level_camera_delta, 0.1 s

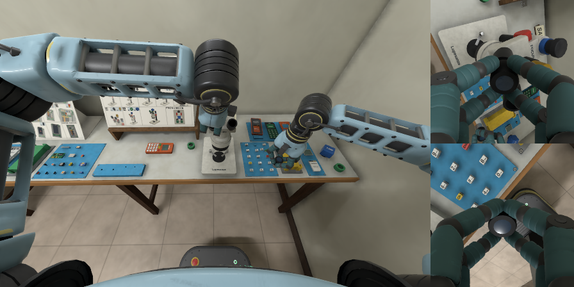R 227 431 283, 0 100 6, 64 5 -77, 0, tips 20 -5 130, 19 9 130, -19 9 130, -19 -9 130. L -6 287 325, -3 86 52, 22 -50 84, 7, tips 19 12 130, 19 -11 130, -19 -9 130, -19 9 130. Base. Head 0 50. Camera 1369, 0 77 64, 100 0 0

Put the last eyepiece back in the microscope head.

R455446503515512503500t499506497i500491495m500489495r500511495 L469470480488500500521t499510501i500488501m500487502r500514501 B500500500 E499500
